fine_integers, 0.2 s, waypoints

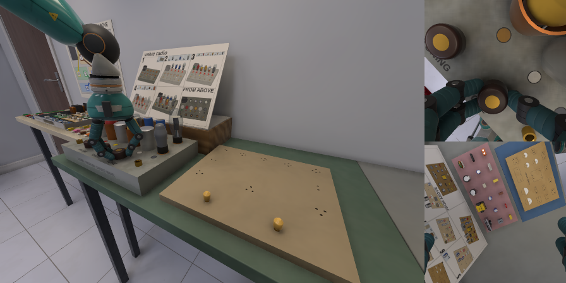R 296 -366 333, 0 1 -100, 0 100 1, 126, tips 0 -75 146, 12 74 147, -12 74 147. L 228 494 58, -4 3 -100, 93 -36 -4, 21, tips 0 19 144, 12 -20 146, -12 -19 145. Base. Head 49 23. Camera 168 68 238, 61 69 -39, 75 -66 0
29614,-36614,33329,23,31405,123,12610,0,-7490,14558,1152,7363,14674,-1152,7364,14674,22818,49387,5757,-25527,-17579,218,2101,0,1867,14374,1151,-1967,14579,-1152,-1922,14546,0,0,0,8494,3997

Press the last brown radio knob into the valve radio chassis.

29699,-36492,33355,20,31410,103,12610,0,-7487,14560,1151,7360,14675,-1151,7360,14675,22827,49383,4549,-25549,-17577,270,574,0,-1036,12871,1152,615,13500,-1152,454,13568,5,-1,-1,8492,3996
